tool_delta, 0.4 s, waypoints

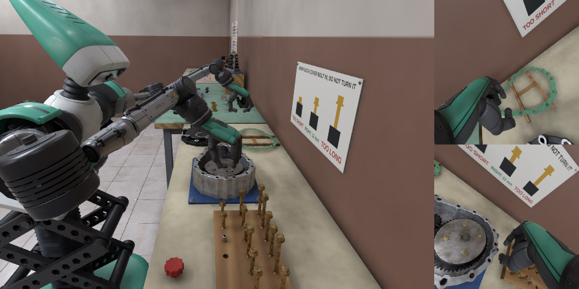R 28 310 622, 5 100 0, 100 -5 0, 10, tips 15 29 124, 15 65 126, 7 43 72, -10 41 65, -22 40 58. L 102 309 1114, -1 100 0, -100 -1 -4, 12, tips 17 -28 106, 17 -67 107, 6 -44 75, -10 -40 66, -21 -39 60. Base. Camera 429, 0 38 92, 100 -1 0

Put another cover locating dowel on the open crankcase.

R378497493500497558499t499499500i500500500m500501502r500499501l500500501 L500500500500500500499t500500499i500500500m500500500l500500500 B500500500
